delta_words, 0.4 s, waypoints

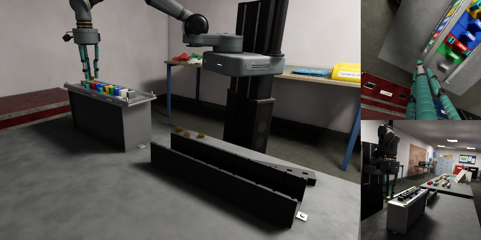R -402 195 1047, 0 100 0, 60 0 -80, 32. Base. Camera 408, 1 36 93, 100 -2 0

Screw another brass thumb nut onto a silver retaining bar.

R left 1 away 1 ccw 44
